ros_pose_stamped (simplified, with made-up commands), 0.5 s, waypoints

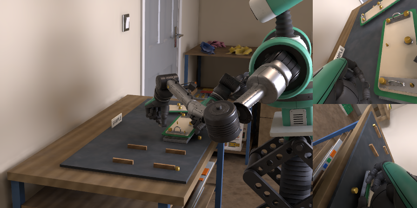R 336 70 38, 46 -9 -88, 18 98 0, 18, tips 17 24 106, 17 70 108, 7 44 74, -10 40 66, -21 39 59. L 468 125 63, 1 0 -100, -58 82 0, 6, tips 18 -31 106, 18 -61 108, 6 -45 63, -10 -43 56, -22 -42 51. Base. Camera -4 1742 600, 28 -92 -26, -96 -29 1
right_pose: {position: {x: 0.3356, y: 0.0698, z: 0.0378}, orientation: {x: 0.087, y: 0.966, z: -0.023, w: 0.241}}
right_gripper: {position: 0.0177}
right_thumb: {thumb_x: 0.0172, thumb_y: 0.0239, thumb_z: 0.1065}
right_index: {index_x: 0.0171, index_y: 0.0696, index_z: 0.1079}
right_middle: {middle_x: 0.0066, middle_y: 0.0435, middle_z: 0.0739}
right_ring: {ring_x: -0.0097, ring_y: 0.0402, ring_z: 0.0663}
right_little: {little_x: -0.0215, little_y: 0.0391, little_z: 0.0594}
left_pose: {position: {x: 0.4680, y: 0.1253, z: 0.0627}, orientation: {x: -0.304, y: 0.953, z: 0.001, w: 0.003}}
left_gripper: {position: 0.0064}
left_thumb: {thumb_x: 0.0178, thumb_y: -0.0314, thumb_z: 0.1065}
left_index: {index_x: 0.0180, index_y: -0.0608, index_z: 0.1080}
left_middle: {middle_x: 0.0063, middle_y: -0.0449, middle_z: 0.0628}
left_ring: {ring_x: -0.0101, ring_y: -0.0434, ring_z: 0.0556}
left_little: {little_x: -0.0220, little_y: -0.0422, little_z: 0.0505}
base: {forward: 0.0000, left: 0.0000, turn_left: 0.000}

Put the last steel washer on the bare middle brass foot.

right_pose: {position: {x: 0.3356, y: 0.0697, z: 0.0379}, orientation: {x: 0.087, y: 0.966, z: -0.023, w: 0.241}}
right_gripper: {position: 0.0179}
right_index: {index_x: 0.0178, index_y: 0.0694, index_z: 0.1078}
right_middle: {middle_x: 0.0066, middle_y: 0.0436, middle_z: 0.0740}
right_ring: {ring_x: -0.0097, ring_y: 0.0400, ring_z: 0.0656}
right_little: {little_x: -0.0214, little_y: 0.0392, little_z: 0.0598}
left_pose: {position: {x: 0.4419, y: 0.0216, z: 0.0598}, orientation: {x: -0.126, y: 0.992, z: -0.001, w: 0.001}}
left_gripper: {position: 0.0000}
left_thumb: {thumb_x: 0.0176, thumb_y: -0.0358, thumb_z: 0.1031}
left_index: {index_x: 0.0192, index_y: -0.0543, index_z: 0.1044}
left_middle: {middle_x: 0.0064, middle_y: -0.0447, middle_z: 0.0632}
left_ring: {ring_x: -0.0102, ring_y: -0.0436, ring_z: 0.0554}
left_little: {little_x: -0.0215, little_y: -0.0422, little_z: 0.0504}
base: {forward: 0.0001, left: 0.0001, turn_left: 0.000}
